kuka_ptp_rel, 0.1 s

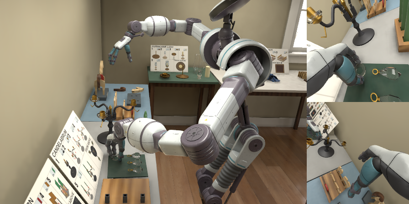R joints -14 98 32 105 107 -54 -16, 623 -489 1171, -1 0 -100, 85 53 0, 119, tips 21 -14 152, 30 130 154, 6 130 154. L joints 68 49 -78 104 62 -42 -1, 633 115 806, 0 0 -100, -58 82 0, 50, tips 21 -20 153, 34 -90 155, 9 -91 154. Torso joints 523. Base. Camera 564 1438 1653, -8 -92 -37, -100 7 4

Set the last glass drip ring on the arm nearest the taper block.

L: PTP_REL {A1 0.23, A2 0.13, A3 0.17, A4 0.44, A5 0.07, A6 -0.42, A7 0.25}
L: GRIP(35.2)
